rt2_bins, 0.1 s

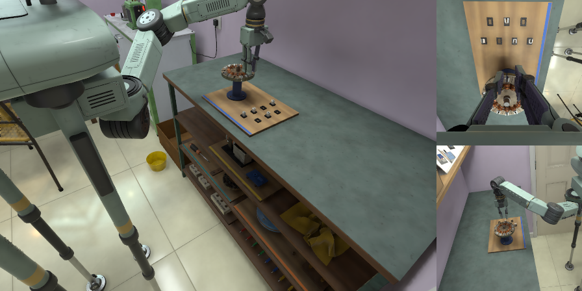R 723 11 172, 0 0 -100, -100 6 0, 22. Base. Camera 103 -601 545, 45 59 -67, 80 -60 0

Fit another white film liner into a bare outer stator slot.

0 124 117 117 128 128 128 209 128 128 128
